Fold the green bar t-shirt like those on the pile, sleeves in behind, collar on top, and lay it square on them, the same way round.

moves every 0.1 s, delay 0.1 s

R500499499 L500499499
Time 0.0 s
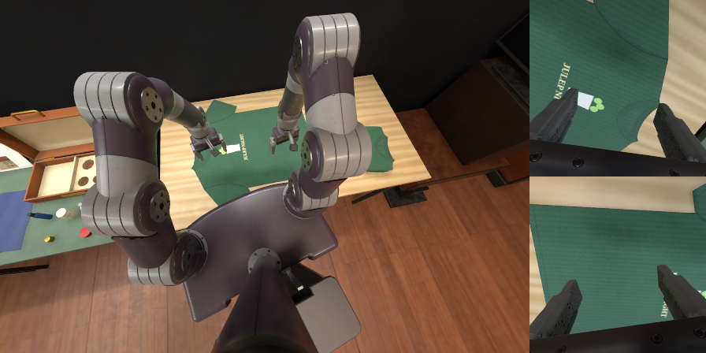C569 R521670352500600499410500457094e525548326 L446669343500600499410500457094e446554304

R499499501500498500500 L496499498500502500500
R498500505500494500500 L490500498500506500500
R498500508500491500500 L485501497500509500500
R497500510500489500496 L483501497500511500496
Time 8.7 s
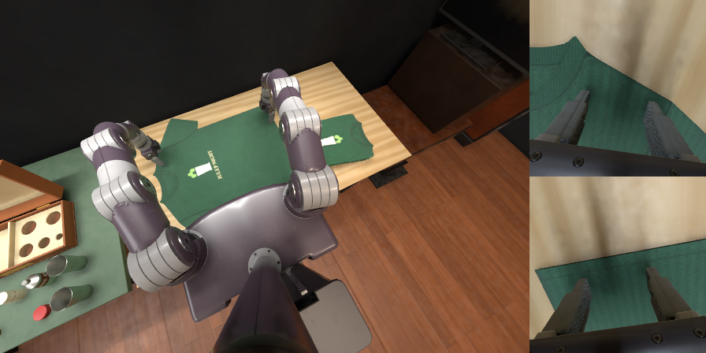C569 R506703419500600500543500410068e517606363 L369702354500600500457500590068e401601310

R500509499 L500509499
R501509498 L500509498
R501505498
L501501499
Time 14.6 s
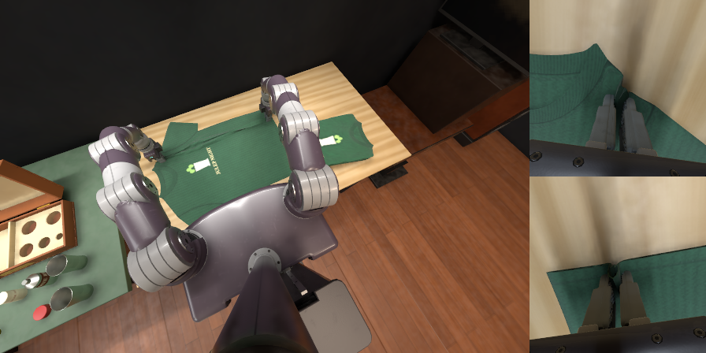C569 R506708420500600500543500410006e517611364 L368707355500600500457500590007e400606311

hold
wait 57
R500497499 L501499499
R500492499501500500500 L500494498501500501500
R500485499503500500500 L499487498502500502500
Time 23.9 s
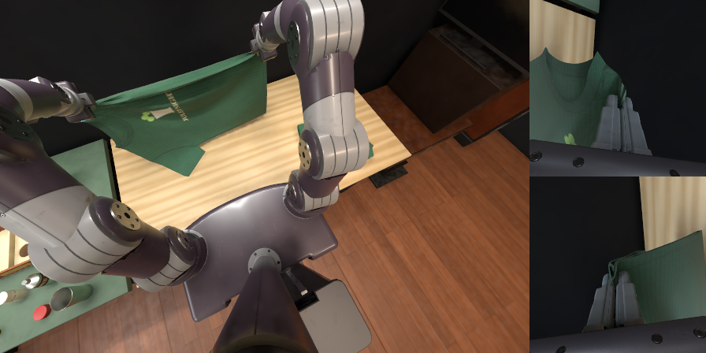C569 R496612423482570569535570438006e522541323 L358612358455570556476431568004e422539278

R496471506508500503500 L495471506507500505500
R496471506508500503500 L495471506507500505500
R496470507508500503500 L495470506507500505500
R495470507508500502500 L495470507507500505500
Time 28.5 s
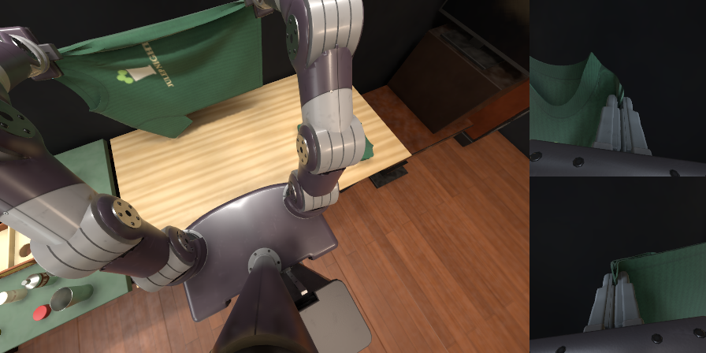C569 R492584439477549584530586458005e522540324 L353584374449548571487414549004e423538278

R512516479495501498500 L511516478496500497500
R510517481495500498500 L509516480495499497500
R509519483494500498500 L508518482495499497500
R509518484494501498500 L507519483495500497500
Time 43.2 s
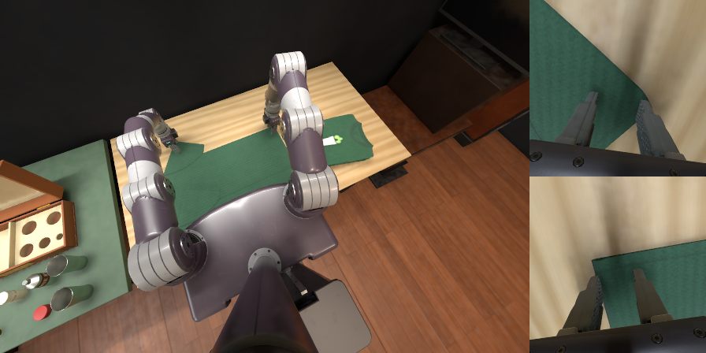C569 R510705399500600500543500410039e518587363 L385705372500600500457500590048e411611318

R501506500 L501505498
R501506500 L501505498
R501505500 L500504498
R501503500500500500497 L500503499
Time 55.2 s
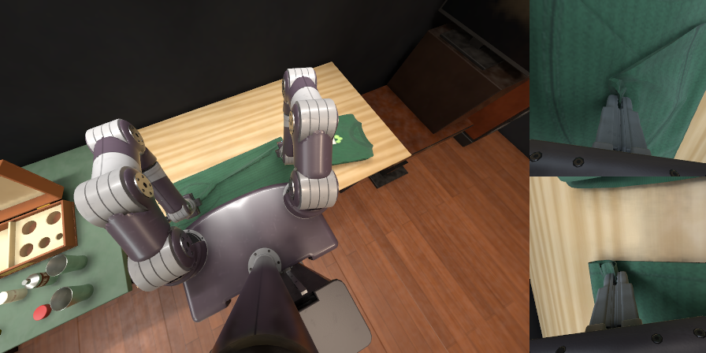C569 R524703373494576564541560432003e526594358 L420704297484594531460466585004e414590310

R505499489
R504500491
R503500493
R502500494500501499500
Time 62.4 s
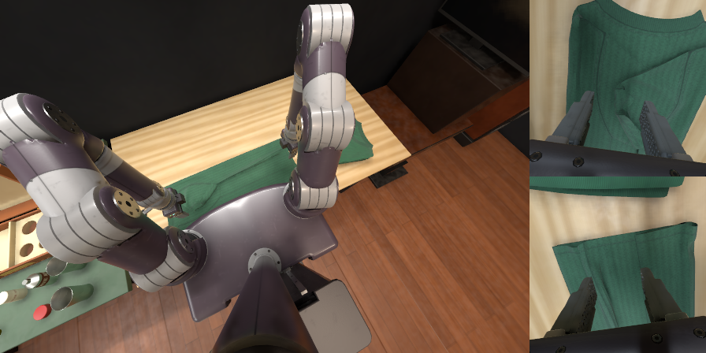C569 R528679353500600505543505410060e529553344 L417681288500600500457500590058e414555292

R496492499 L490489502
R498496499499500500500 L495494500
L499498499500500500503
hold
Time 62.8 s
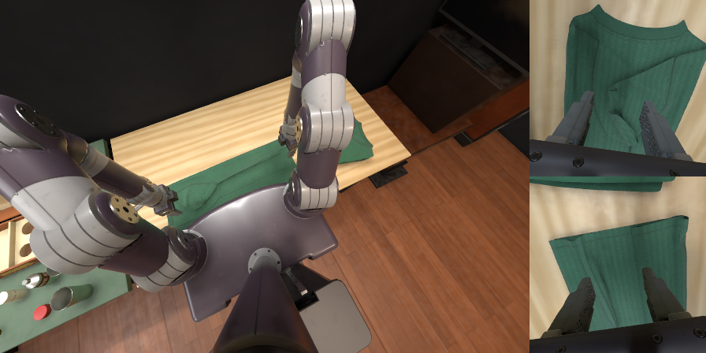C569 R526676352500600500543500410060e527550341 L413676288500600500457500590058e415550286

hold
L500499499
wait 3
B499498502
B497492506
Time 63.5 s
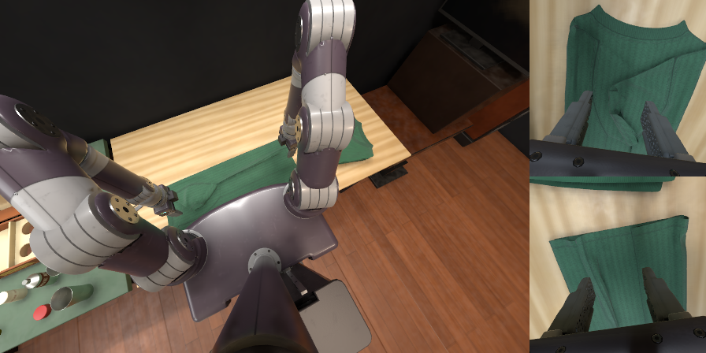C569 R526676353500600500543500410060e527550341 L413677288500600500457500590061e415550286

B494483513
B490473521
B487464527
B484456533
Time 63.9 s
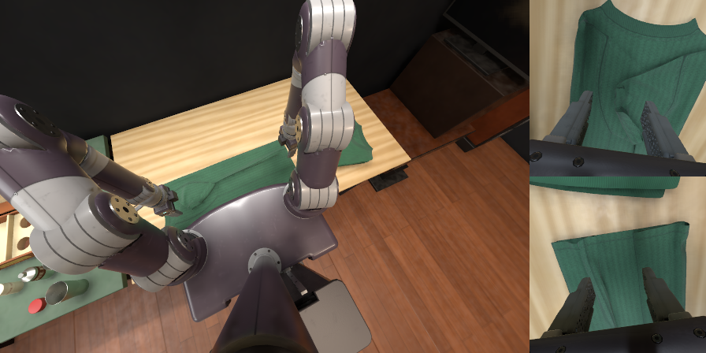C569 R527676352500600500543500410060e529550341 L414677288500600500457500590061e417549286

B482450538
B480445543
B479440547
B479437549
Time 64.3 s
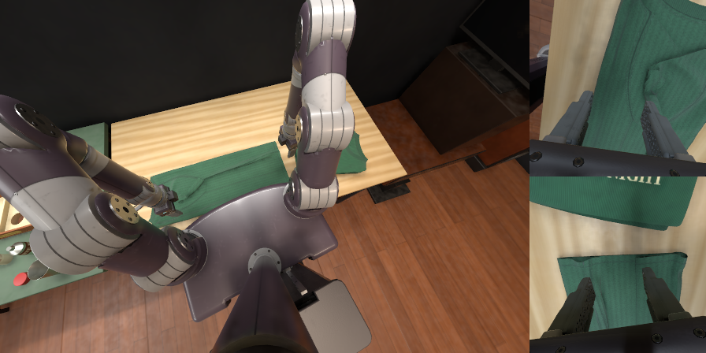C569 R527676353500600500543500410060e528550342 L413677288500600500457500590061e415549286

B478435550
B478435550
B478435550
B479438548
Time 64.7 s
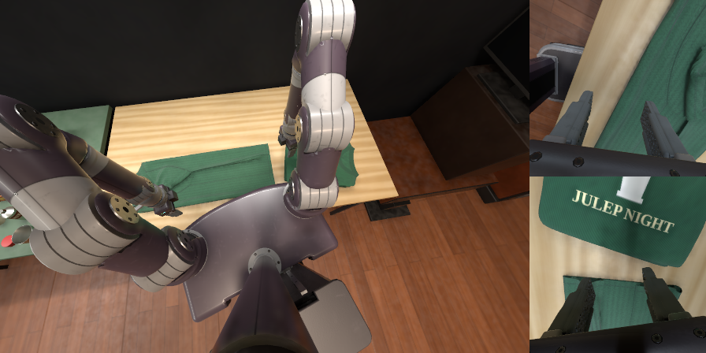C569 R526676353500600500543500410060e527550342 L413676288500600500457500590061e415550286

B480442545
B482448541
B483453536
B486461530
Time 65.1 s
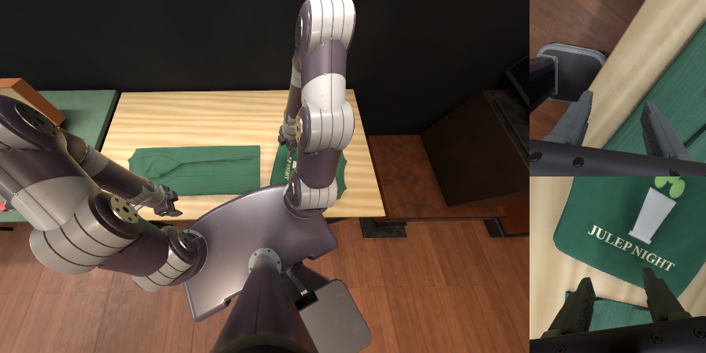C569 R526676353500600500543500410060e526550342 L413676288500600500457500590061e414550286

B488469524
B492478518
B495487510
hold
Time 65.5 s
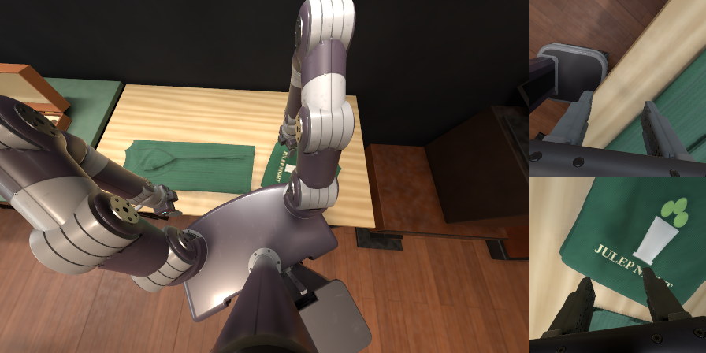C569 R525677352500600500543500410060e526550341 L412676288500600500457500590061e413550286

R498499499
hold
hold
hold
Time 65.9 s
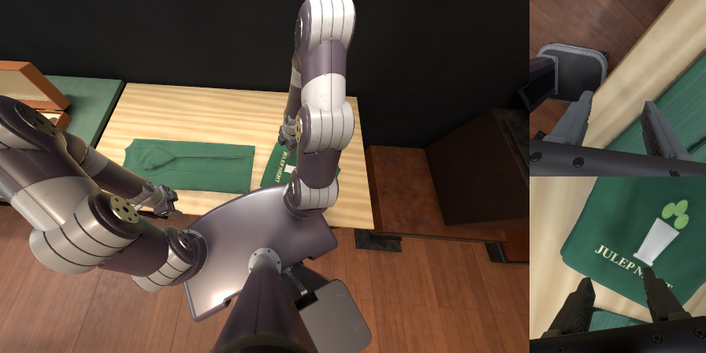C569 R526676352500600500543500410060e527550341 L413677288500600500457500590061e415550286

R499500500500504500500 L505500501500498500500
R495500501500507500500 L508501503500496500500
R493500502500509500500 L510502504500495500500
R492500502500510500500 L510503505501495500497
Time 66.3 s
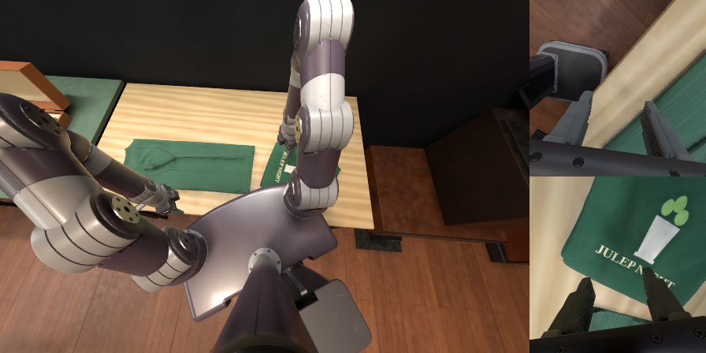C569 R525677353500600500538500407060e526550342 L415677289500600500455500589061e416550287

R492500502500511501500 L511503506501495500500
R491500502500512501497 L513503506501494500500
R491500503499513501500 L514504507500493500500
R490501503499513501500 L514504507500493500500
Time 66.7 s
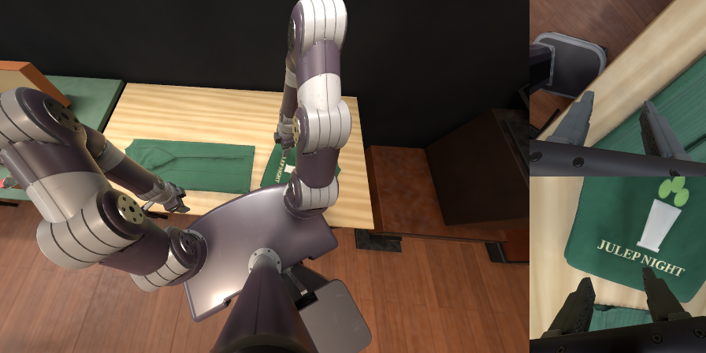C569 R522677354499600500522500402057e524551342 L420678292499600500448499585058e420551291

R489502503500514500500 L514504508501493500500
R489502503500515500500 L515504509501493501497
R489501503499515501500 L516504509501493500500
R488502504499516501497 L516504509501492500500
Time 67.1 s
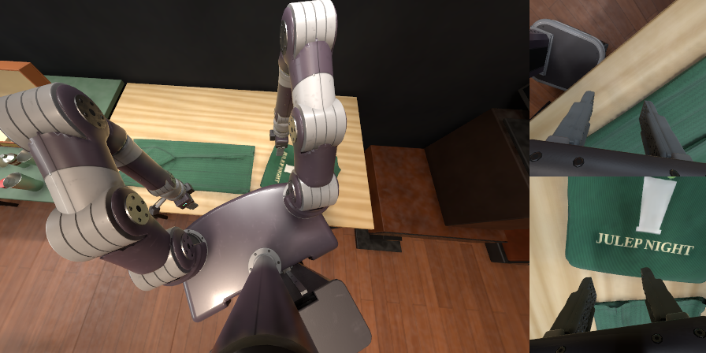C569 R517678355499600499501499400057e520552343 L426681295498600500439499579054e426554296

R488502504500516501500 L516504509501492500500
R487503504500517501500 L517505510501492500500
R487503504500517501500 L518505510500491500500
R487503504499517501500 L518505510500491500497
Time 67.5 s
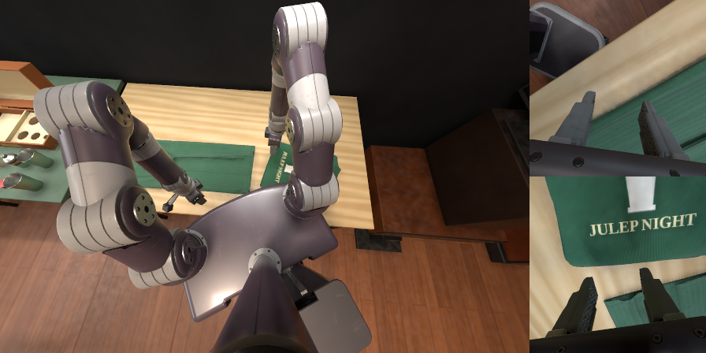C569 R512680357498600499476498403054e517554344 L433683300497600501430497571055e434556301

R487503505499518501500 L518505509501491500500
R487504504499518500497 L518505509501491500500
R486504505500518500500 L518505509501491500500
R486504504500518501500 L519505510501491500500
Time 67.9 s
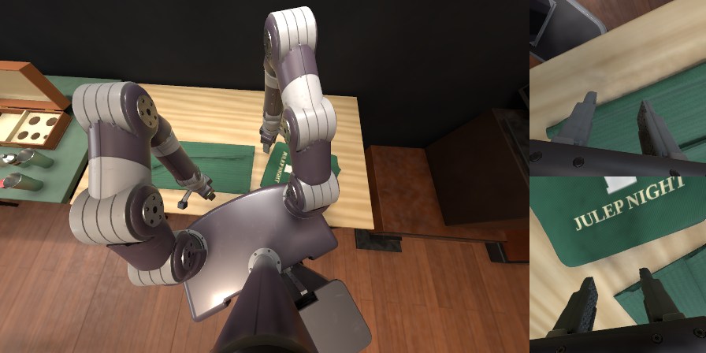C569 R506682359497600498451497413051e513556346 L441686304496600501420496560052e443559304

R486505504500518501500 L519504510501491500500
R487505504500518501500 L519505509501491500500
R487505505500517501500 L518505508500491499497
R487505504499517501497 L518505508500491499500
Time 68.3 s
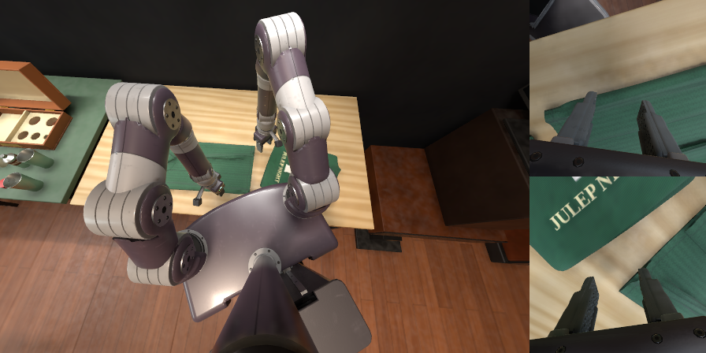C569 R500684361496600499429496429051e508559347 L449688309495600501413495549052e452561306

R486506504499517501500 L519505508501492500500
R487506504500517501500 L519506507501492500500
R488507504500517501500 L518506506501492500500
R488507504500516501500 L518505505501492500500
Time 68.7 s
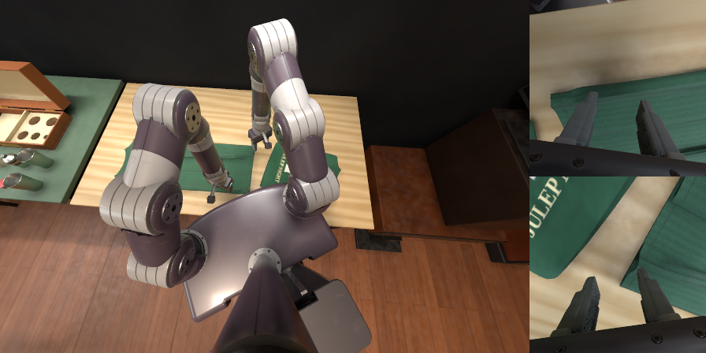C569 R495688363495600499414495450048e505562348 L457691312495600501407495537049e459564308

R488507504499515501500 L518505505500492500497
R488507503499515500497 L518506504500492500500
R488508503500515500500 L517506502500493500500
R489508503500514501500 L517506502501493500500
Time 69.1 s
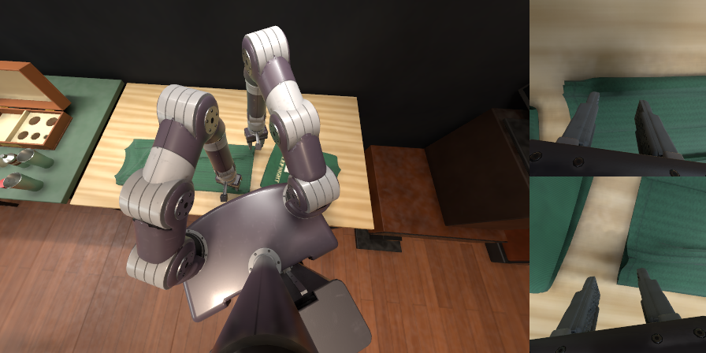C569 R490691365494600499404494472045e501566349 L464694314494600500403494525046e467567310

R490508503500513501500 L516506501501494500500
R491509503500512500500 L516506500501494500500
R491509503500511500500 L515506499500494500500
R492509502500510501500 L514506498500495500500
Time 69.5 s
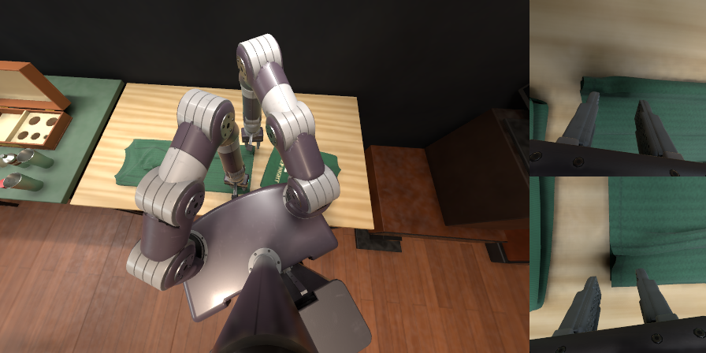C569 R485695367494600500401494492045e498571350 L472697315493600501401493515046e474570311

R492510502500509501500 L513506497500496500500
R494510501500508500500 L512506497501496499500
R496505501500505500500 L507503498
L502500499500499500500
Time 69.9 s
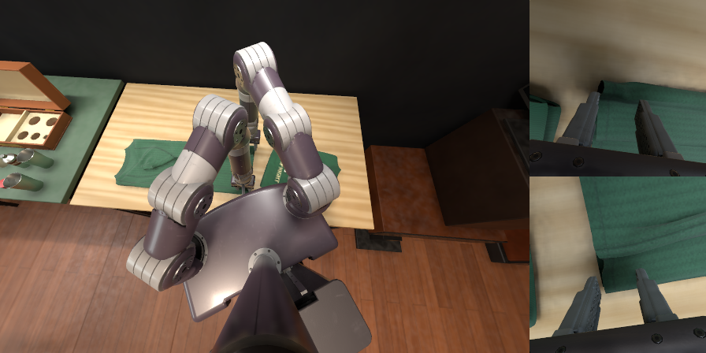C569 R482700368494600500400494506045e495576351 L477700314493600500401493508046e480573310

hold
hold
hold
hold
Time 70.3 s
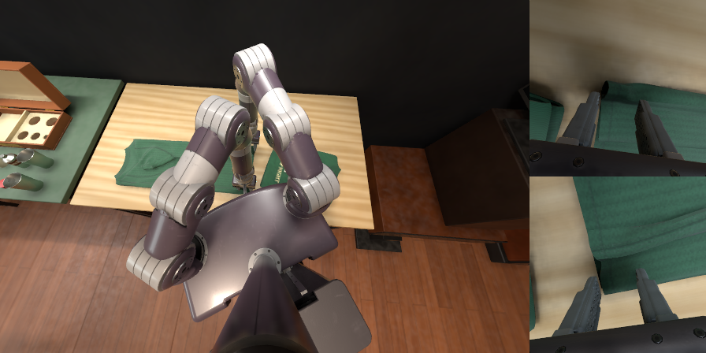C569 R482701368494600500400494508045e495576351 L478700314493600500401493507046e480574310

hold
R499499498 L499499498
hold
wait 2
R501502499 L499503499
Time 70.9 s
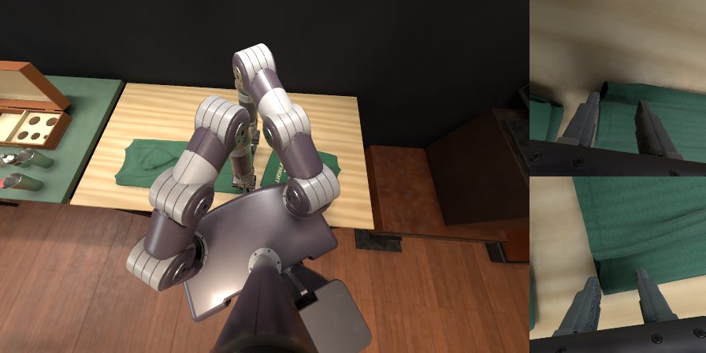C569 R482701368494600500400494508045e495576351 L478700314493600500401493508046e480574310

R501505499 L500506499
R502508500 L501507500
R503509500 L501508500
R503510499 L501509500
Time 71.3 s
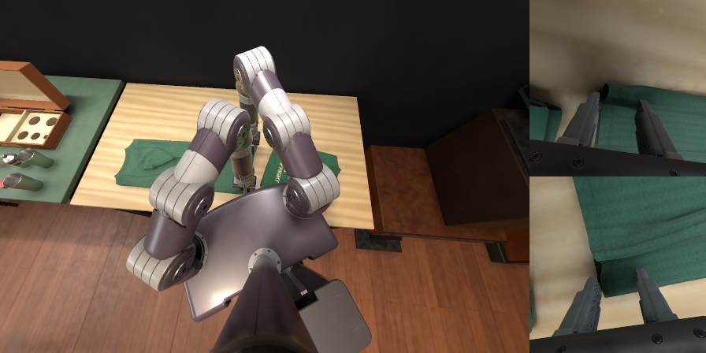C569 R483704369494600500400494508045e495578352 L478703314493600500401493508046e481576311

R502509499 L501509500
R502508499 L500508499
R502506499 L500506500
R501503499
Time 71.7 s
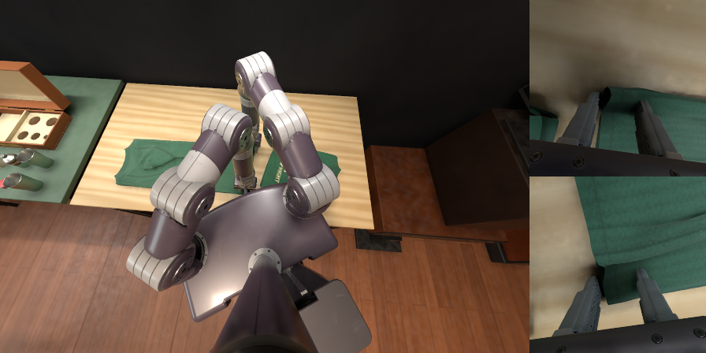C569 R484708369494600500400494508045e495582354 L478707315492600500401492508046e481580311

hold
hold
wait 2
R500502499
hold
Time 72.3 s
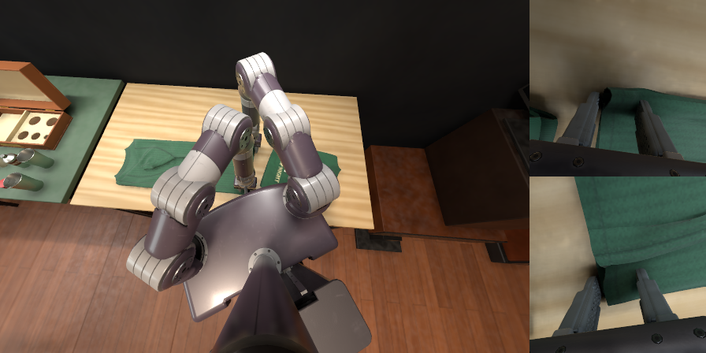C569 R484708369493600500401493508045e495583354 L478707315492600500401492508045e481581312

hold
R499502499501500500496 L499501500500500499495
R498502499501500500491 L498501500500500499490
R497502499 L497501500
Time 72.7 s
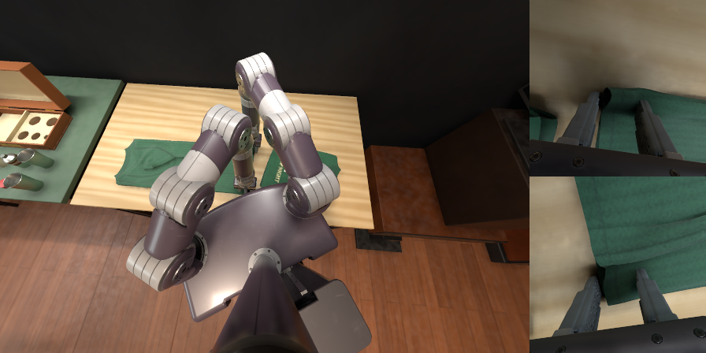C569 R483708369493600501401493507036e495583354 L478707315493600500401493508045e481581312

R497502499500500500493 L497501500500500500490
R496502499 L497501500
R497503499500500499495 L496501500
R497503499 L496501500500500499490
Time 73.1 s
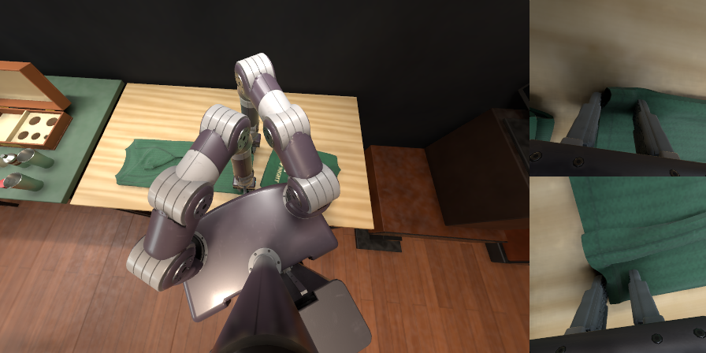C569 R482708369493600501401493507025e495583354 L477707315492600501401492507036e480581312

R497503499500500499495 L497501500500500499490
R497503499 L497502500500500500490
R498503498500500500495 L498502500500500500490
R497503498 L498502500
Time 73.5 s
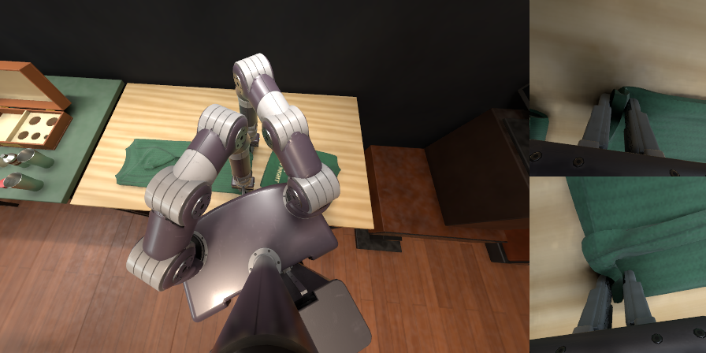C569 R481708370493600501401493507015e494583354 L476707315492600501401492508017e479580312

R498503498500500499495 L498502500499500499493
R497503499 L497502500
R497504499500500500496 L497503500500500499495
R497504499 L496503500
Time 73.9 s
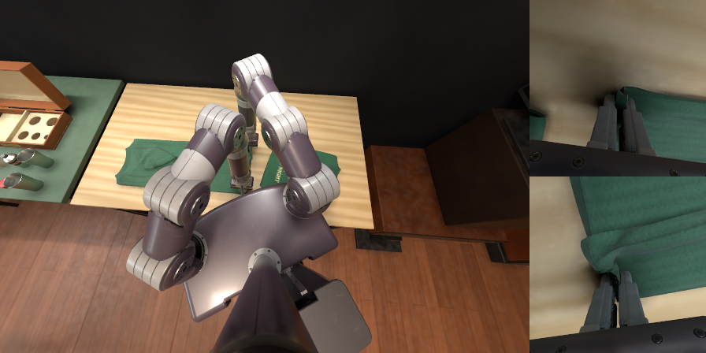C569 R480708370493600501400493507007e493583354 L475707315493600500401493508008e478580312

R498504499 L496503500
R497504499 L496503500
R496504499 L496503500
hold
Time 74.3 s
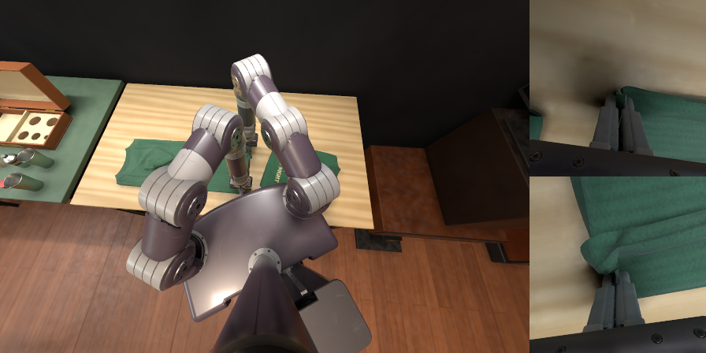C569 R479708370493600501401493507006e492583353 L473707316493600501401493508008e476580312

hold
R498504499 L498503499
hold
hold
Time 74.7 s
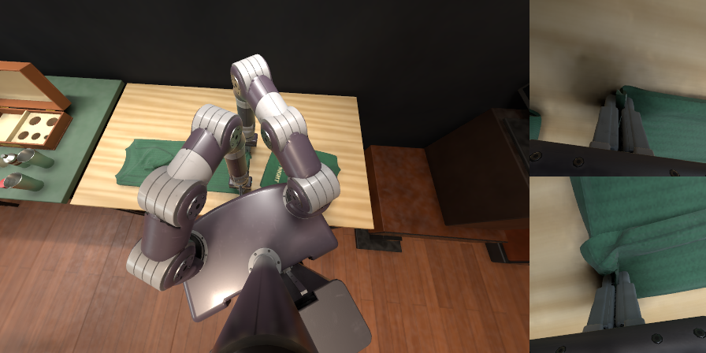C569 R478708370493600501401493507006e492583353 L473707316493600501401493508007e475580312

R497500499 L496500499
R495495499 L495497499
R493491500500500499490 L493492499
R492486500 L492487499
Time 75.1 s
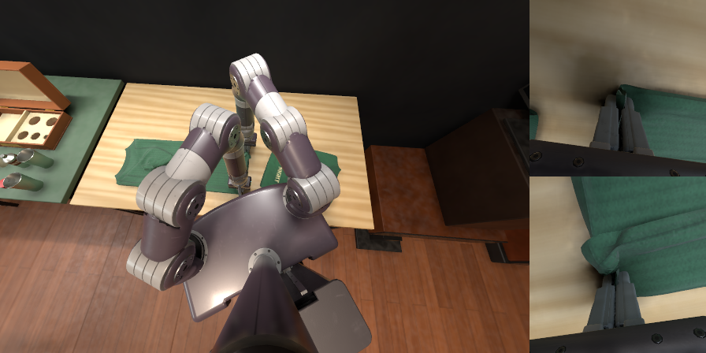C569 R478706369493600500401493507006e492582352 L472706315493600500401493508007e475580311

R491482499 L490483498
R489479500500500501500 L489480498500500501500
R488479501 L488480498
R488480500500500501500 L487481499500500502500
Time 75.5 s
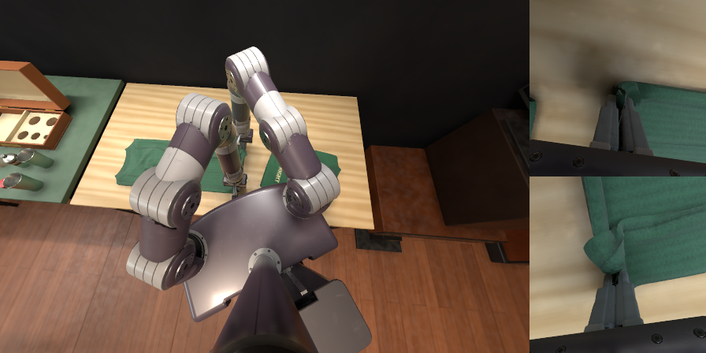C569 R473699370493600500401493507004e491577350 L468698315493600501401493508007e472573311

R488480500 L487480499
R488479500500500501500 L487480499
R488479500 L487480498
R488479500 L487481498
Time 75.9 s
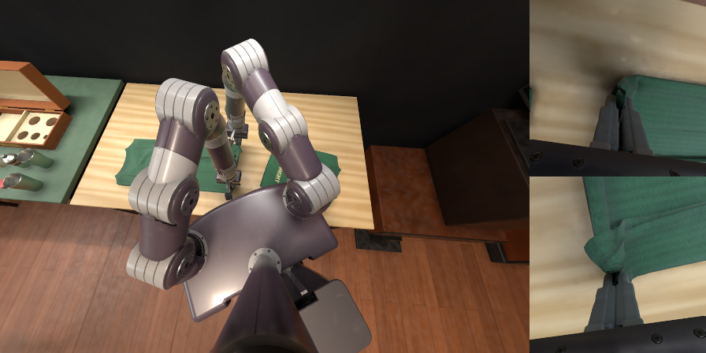C569 R469691370492600501401492508004e490570346 L463691315492600501401492508007e467564311

R488479498 L488481497
R488479498 L488481497499499501500
R488479498 L488480497
R488479499e499490491 L488480497499500501500e487483489
